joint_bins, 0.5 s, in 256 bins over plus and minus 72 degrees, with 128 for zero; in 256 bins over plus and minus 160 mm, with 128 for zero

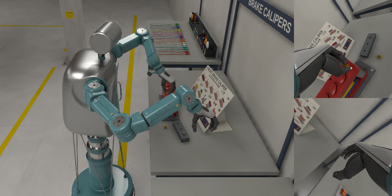R joints 93 62 -60 86 78 -79 11, 578 -392 318, 0 0 -100, 98 17 0, 59, tips 15 10 125, 24 84 125, 6 84 125. L joints 114 49 -111 131 56 -64 77, 452 143 191, 0 0 -100, -96 28 0, 10, tips 15 -33 124, 24 -57 125, 6 -60 125. Torso joints 298. Base. Camera 332 -1353 1074, -1 85 -53, 100 2 1

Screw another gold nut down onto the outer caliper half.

128 128 128 128 128 128 128 156 128 128 128 128 128 128 128 128 128 124 126 126 129 120 126 131 0 128 128 128 128 128 128 128 128 128 128 128 128 128
